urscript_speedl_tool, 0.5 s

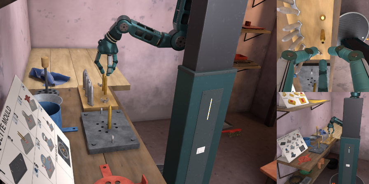R -120 388 1145, 0 100 -1, 98 0 -21, 26, tips 0 -21 152, 19 11 152, -18 11 152. Base. Camera 539, 3 39 92, 100 -8 0

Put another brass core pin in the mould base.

speedl(in_tool([0.036, -0.018, 0.003, 0.00, 0.00, 0.00]), a=5)
rq_move(211)
set_thumb([0.000, 0.000, 0.000])
set_index([0.000, 0.000, 0.000])
set_middle([0.000, 0.000, 0.000])
set_base([0.000, 0.000, 0.000])
